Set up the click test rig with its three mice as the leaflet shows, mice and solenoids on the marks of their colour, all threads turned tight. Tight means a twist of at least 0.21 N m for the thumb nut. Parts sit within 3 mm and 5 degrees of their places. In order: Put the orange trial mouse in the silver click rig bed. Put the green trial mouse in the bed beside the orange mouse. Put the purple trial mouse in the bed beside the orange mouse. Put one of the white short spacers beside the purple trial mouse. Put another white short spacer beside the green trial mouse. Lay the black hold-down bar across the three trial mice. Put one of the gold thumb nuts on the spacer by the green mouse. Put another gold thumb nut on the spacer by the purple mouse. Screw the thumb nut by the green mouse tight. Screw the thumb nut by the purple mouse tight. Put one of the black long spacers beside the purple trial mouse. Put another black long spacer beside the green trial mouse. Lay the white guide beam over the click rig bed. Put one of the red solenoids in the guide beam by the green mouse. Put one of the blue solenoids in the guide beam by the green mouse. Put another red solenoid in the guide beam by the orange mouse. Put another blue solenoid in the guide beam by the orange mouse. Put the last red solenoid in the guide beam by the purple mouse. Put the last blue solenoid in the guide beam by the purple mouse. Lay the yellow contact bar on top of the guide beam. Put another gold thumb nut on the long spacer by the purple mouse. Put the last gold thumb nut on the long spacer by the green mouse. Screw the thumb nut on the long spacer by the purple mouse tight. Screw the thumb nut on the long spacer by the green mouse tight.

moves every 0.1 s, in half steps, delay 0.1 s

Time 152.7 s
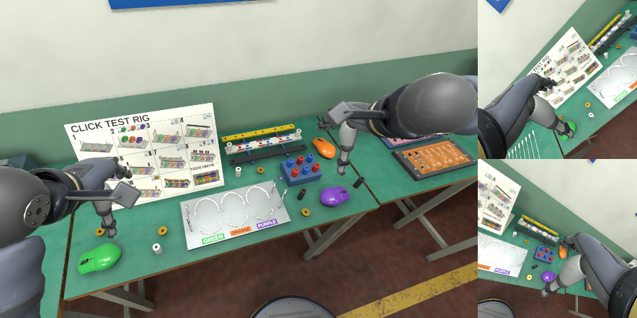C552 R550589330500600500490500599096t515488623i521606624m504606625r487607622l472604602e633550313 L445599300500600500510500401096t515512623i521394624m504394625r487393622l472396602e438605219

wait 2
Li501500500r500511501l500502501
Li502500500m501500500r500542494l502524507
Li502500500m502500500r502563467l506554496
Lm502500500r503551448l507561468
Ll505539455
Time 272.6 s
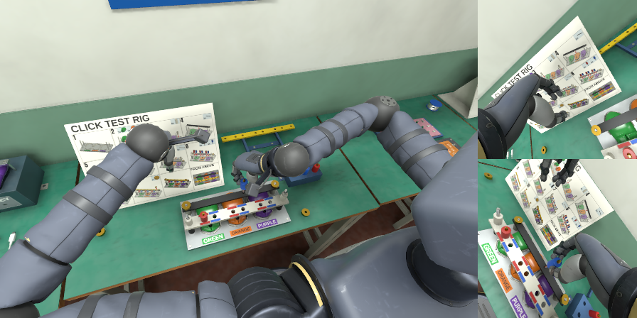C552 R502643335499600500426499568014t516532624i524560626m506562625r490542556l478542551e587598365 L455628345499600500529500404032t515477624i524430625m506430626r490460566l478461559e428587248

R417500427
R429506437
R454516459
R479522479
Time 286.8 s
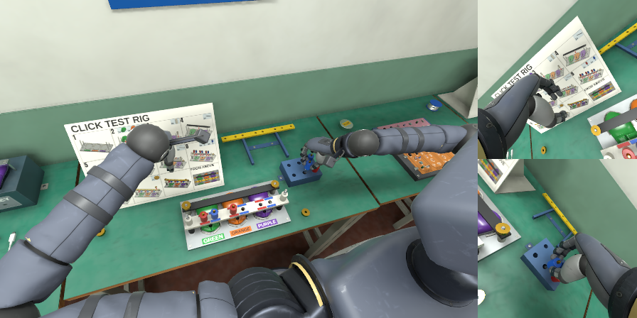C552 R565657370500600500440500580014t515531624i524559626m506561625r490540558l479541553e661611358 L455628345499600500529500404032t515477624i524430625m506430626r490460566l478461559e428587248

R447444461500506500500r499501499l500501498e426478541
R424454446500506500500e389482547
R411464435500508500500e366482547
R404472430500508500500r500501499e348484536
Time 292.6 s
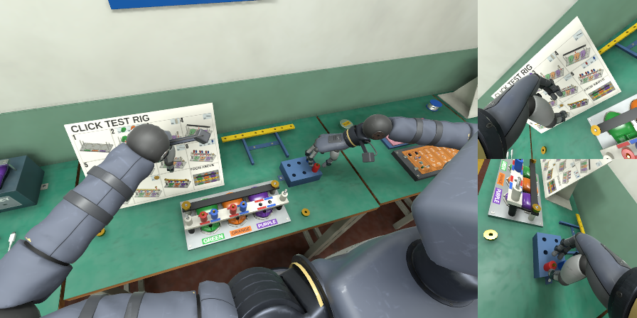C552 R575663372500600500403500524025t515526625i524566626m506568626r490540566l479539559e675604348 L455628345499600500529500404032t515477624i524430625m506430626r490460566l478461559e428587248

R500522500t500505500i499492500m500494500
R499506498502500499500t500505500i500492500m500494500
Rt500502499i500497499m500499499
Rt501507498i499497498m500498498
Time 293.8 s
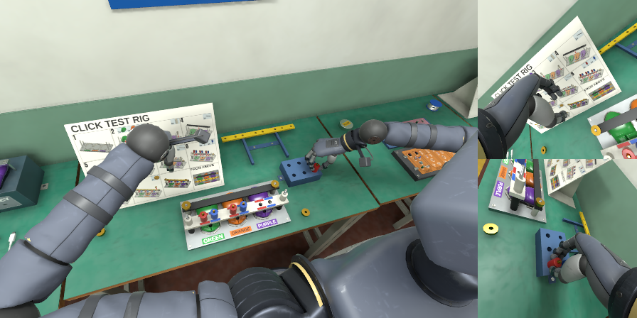C552 R575667373500600500403500523014t515531624i524559626m507562625r490540560l479540554e674606348 L455628345499600500529500404032t515477624i524430625m506430626r490460566l478461559e428587248

R500452500r500501497l500501498e502478499
R499438498500502500500e502476499
R493436492500504500500e501476502
R470434478500506500500t502512496r499501499l500501499
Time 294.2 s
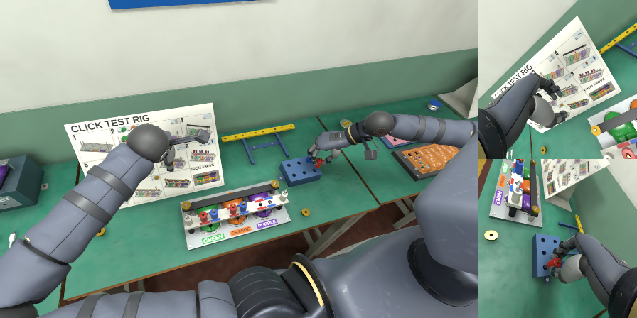C552 R574655372500600500403500525014t515531624i524559626m507562625r490541557l478541552e675601348 L455629345499600500529500404032t515477624i524430625m506430626r490460566l478461559e428587248

R446438459498510501500
R425444443498514501500
R413454434500516500500r500502499
R407462430500516500500
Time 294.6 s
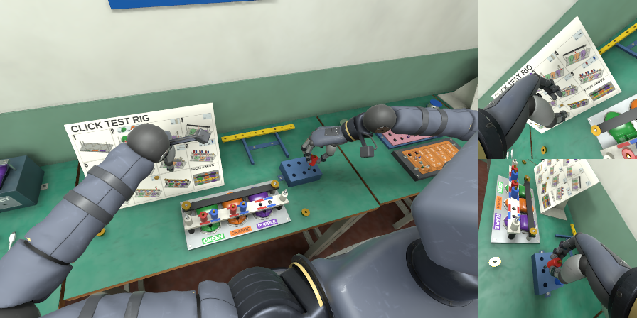C552 R562644363500600500405500532014t515531624i524559626m507562625r490542557l478541551e668597354 L455628345499600500529501404032t515477624i524430625m506430626r490460566l478461559e428587248

R406468429501516502500e383468557
R405470427499516503500e372466550
R407474426498516501500e362466540
R407486426500516500500e353474528
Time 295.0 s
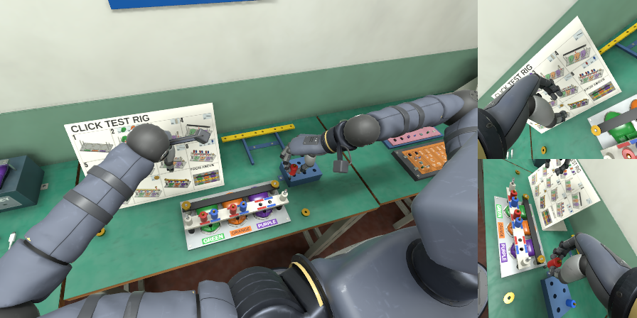C552 R541637347499600500410499543014t515531624i524559626m507562625r490543556l478542551e643591366 L455628345499600500529500404032t515477624i524430625m506430626r490460566l478461559e428587248

R409502429501516502500e352484513
R425526443499514503500e375502501
R447546458499510503500
R474550478501508502500
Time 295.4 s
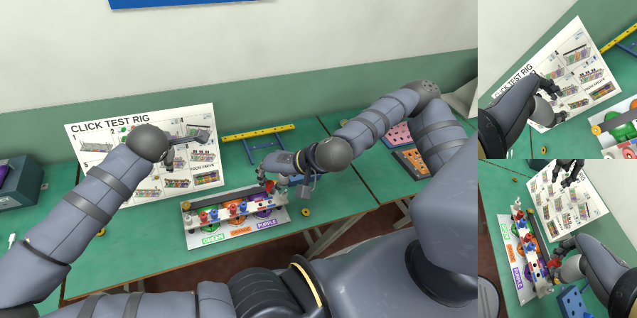C552 R523640334499600500415499552014t515531624i524559626m507562625r490543556l478542551e613587370 L455629345499600500529500404032t515477624i524430625m506430626r490460566l478461559e428587248

R493544492
R499524498500502500500
hold
R500500500
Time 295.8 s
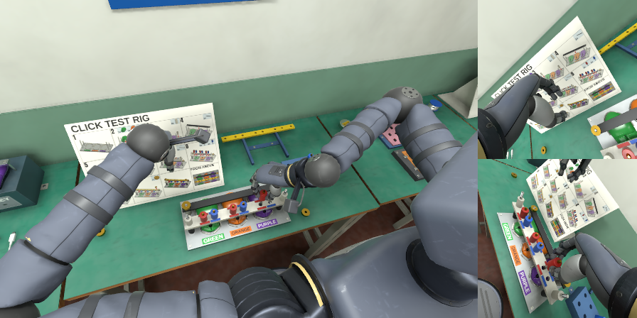C552 R521647332498600501416498555014t515531624i524559626m507562625r490543556l478542551e606593370 L455628345499600500529500404032t515477624i524430625m506430626r490460566l478461559e428587248

hold
hold
R503502501498500501500
R503506501496498502500
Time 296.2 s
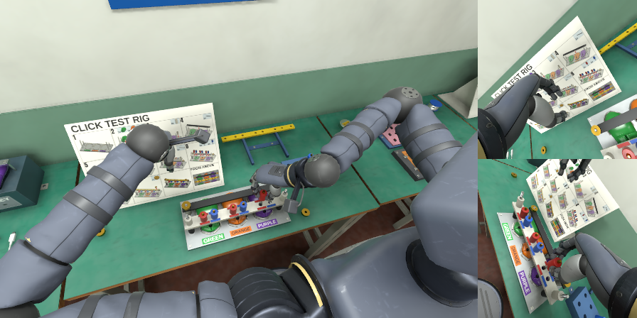C552 R521648332498600500416498555014t515531624i524559626m507562625r490543556l478542551e606593370 L455628345499600500529500404032t515477624i524430625m506430626r490460566l478461559e428587248

R503508501
R503510501
R500510500
R500508500
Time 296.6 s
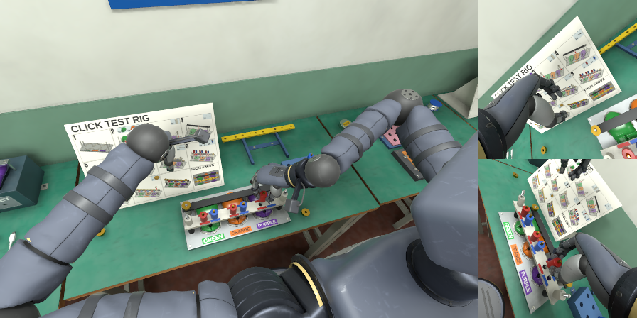C552 R521650332497600499416498554014t515531624i524559626m507562625r490543556l478542551e607595370 L455628345499600500529500404032t515477624i524430625m506430626r490460566l478461559e428587248

R500504500
hold
hold
R500516500
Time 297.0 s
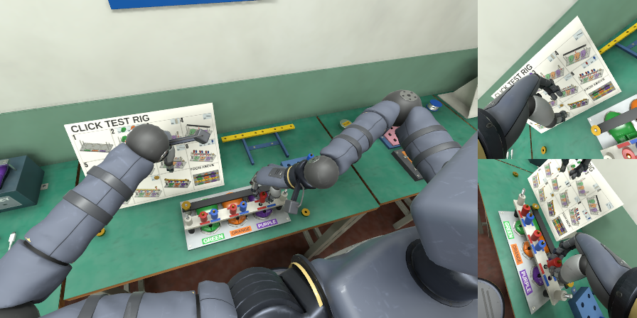C552 R521650332497600499416498554014t515531624i524559626m507562625r490543556l478542551e607595370 L455628345499600500529500404032t515477624i524430625m506430626r490460566l478461559e428587248

R500532500
R500536500
R500530500i498492497e497514499
R502518499
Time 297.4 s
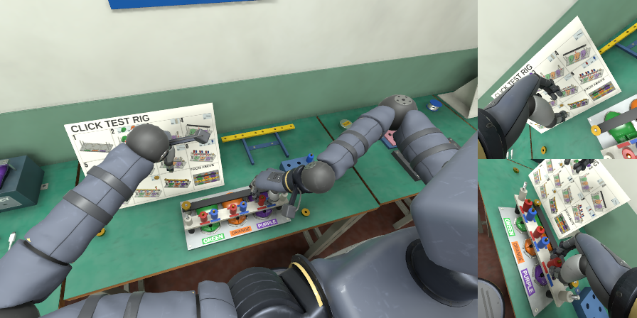C552 R521656332497600499416498554014t515531624i524559626m507562625r490543556l478542551e607599370 L455628345499600500529500404032t515477624i524430625m506430626r490460566l478461559e428587248

R502506499
hold
hold
R500500500t501506499i499496499m500498499
R500494500t499500500i500499500m500499500
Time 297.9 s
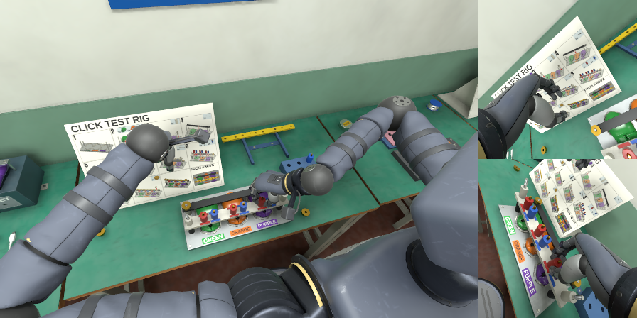C552 R521658332497600499416498554014t515531624i524559626m507562625r490543556l478542551e607600370 L455628345499600500529501404032t515477624i524430625m506430626r490460566l478461559e428587248

R500476500t500499500i500501500m500502500
R503454501501502502500t500498500i500503500m500503500
R510436510500506500500t500497500i500504500m500504500
R521432522500512500500t500496500i500509500m500504500r500499502l500499502
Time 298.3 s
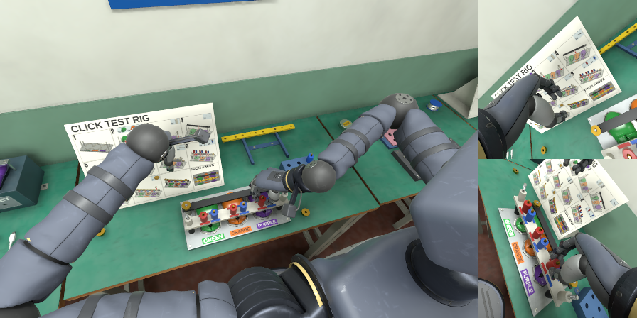C552 R522653332497600499416498555018t515529624i524560626m507564625r490543556l478542551e607597370 L455629345499600500529500404032t515477624i524430625m506430626r490460566l478461559e428587248

R543450545502518499500i500507500r500500504l500499504e557464503
R563474565501520497500r500499504l500499503e582476500
R579498582499522498500t500498500i499502500m500502500r500497504l501498503e608500497
R585516588499522498500r500498504l501498503e616514491
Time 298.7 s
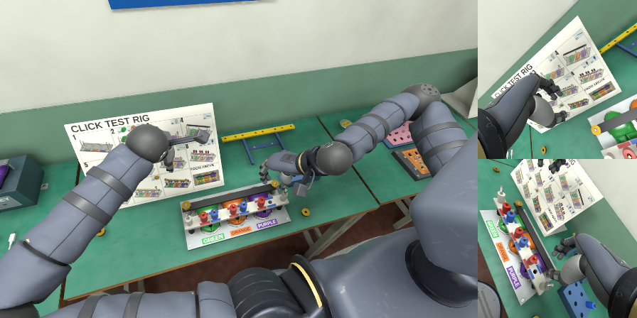C552 R532642343498600500425498566028t515525624i524569626m507568625r490542560l478540555e625590370 L455629345500600500529500404032t515477624i524430625m506430626r490460566l478461559e428587248

R586530590499522498500r500499505l501499503e613518481
R585534588501524497500
R585534588501524497500l500500502
R585536588501524497500r500500501
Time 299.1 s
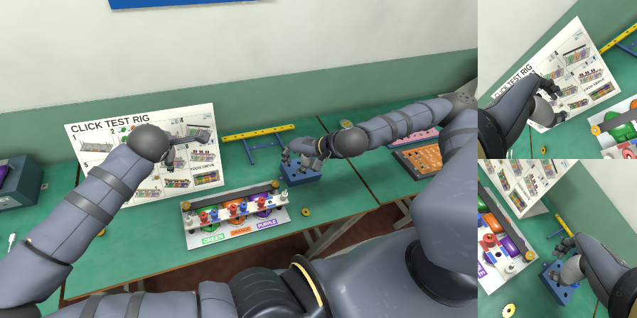C552 R551649363499600500437499578030t515524624i523569626m507569625r490540565l479539558e648595365 L455628345499600500529501404032t515477624i524430625m506430626r490460566l478461559e428588248

R582538587500524500500r500500501l500500501e580520463
R576542579500522500500e566516466
R558546559501518497500e539516476
R536548537501512497500t500504500i500494500m500496500
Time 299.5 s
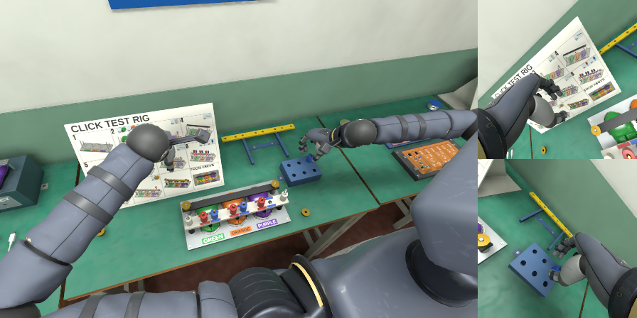C552 R567656379499600499450500586030t515524624i523569626m507569625r490540566l478539559e661598359 L455628345499600500529501404032t515477624i524430625m506430626r490460566l478461559e428587248

R517546518t500505500m500495500
R506540506t500505500i500493500m500495500
R500524500t500505500i500493499m500495500
Rt500504500i500493499m500495500
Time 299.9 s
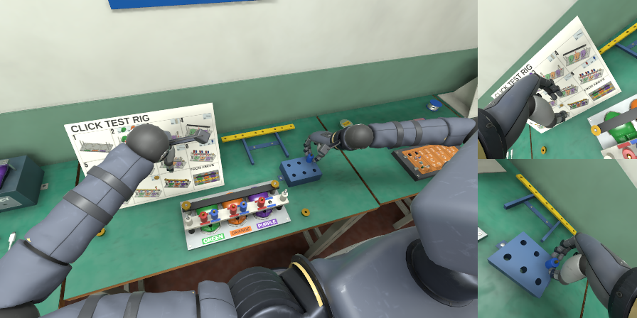C552 R572667384500600500454501589020t515529624i523563626m507564625r490540566l478539559e663603357 L455629345500600500529500404032t515477624i524430625m506430626r490460566l478461559e428587248

Rt500499500i500499500m500495500
Rm500495500
Rt501505499i500497499m500499499
Rt501511498i499494499m499498499r500500498l501501499
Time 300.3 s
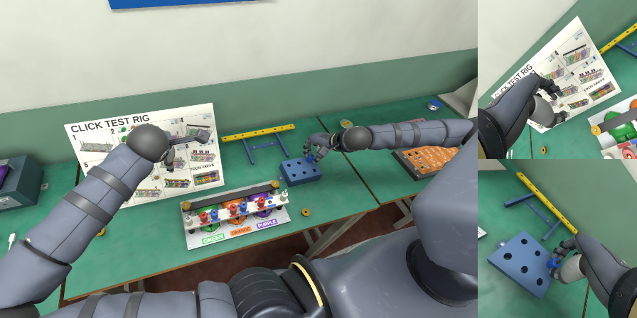C552 R572667384500600500454500589018t514528625i524561626m507560626r490540566l478539559e663603357 L455628345499600500529500404032t515477624i524430625m506430626r490460566l478461559e428587248

Rt501512497i499494498m499498498r500500497l501501497
Rm500496498
Ri499494498r500500497l501500497
Rr500500497
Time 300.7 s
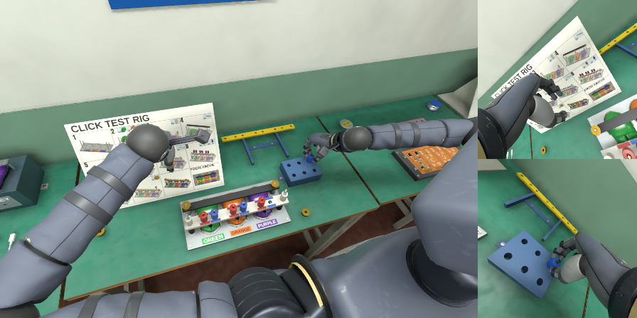C552 R572667384500600500454500589015t514531624i524561626m506560625r490540563l479540557e663603357 L455628345499600500529500404032t515477624i524430625m506430626r490460566l478461559e428587248

R500496500l500500498
R500478500r500500497l500500498
R500456500
R498444496i499493498r500501497l500501498
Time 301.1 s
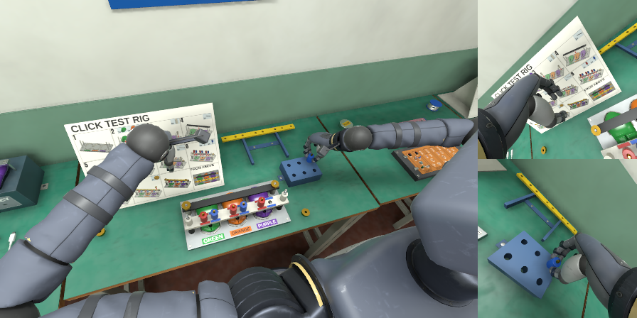C552 R572665384500600500454500589015t514531624i524561626m507560625r490540560l479540554e663603357 L455628345499600500529500404032t515477624i524430625m506430626r490460566l478461559e428587248

R493440492e498470501 Le500500500
R479446475t502511497l500501498e485470510
R462450457t502513497i498492498m499495498r500501498e468472520
R447450438500500500500l500501499
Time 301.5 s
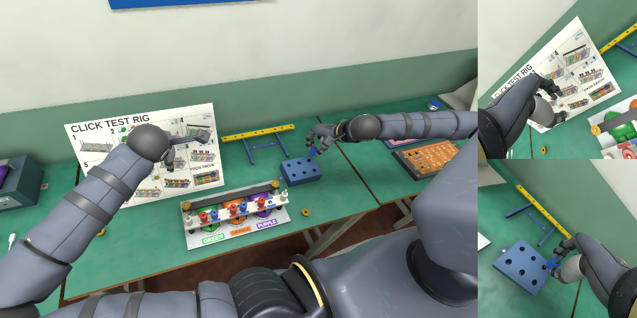C552 R570653382500600500454500589015t514530624i525560626m507560625r490541558l479541552e662597358 L455628345499600500529500404032t515477624i524430625m506430626r490460566l478461559e428587248

R437448427i498492497r499501499
R432448423r499501499
R433452420501500502500
R433454420e394456524
